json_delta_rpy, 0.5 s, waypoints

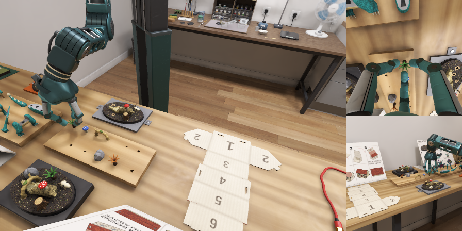R 340 350 55, 0 0 -100, -100 -1 0, 26, tips 0 -21 153, 19 11 153, -18 10 153. Base. Camera 307 887 477, -42 -62 -66, -85 52 5

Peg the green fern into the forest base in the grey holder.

{"arm": {"position": {"x": -4.6, "y": -0.5, "z": 17.3}, "grip": 0.07, "thumb": {"thumb_x": 0.0, "thumb_y": 2.3, "thumb_z": -1.0}, "index": {"index_x": -3.9, "index_y": -1.9, "index_z": -1.3}, "middle": {"middle_x": 4.5, "middle_y": -2.7, "middle_z": -1.8}}, "base": {"forward": 0.2, "left": 0.0, "turn_left": 0.0}}
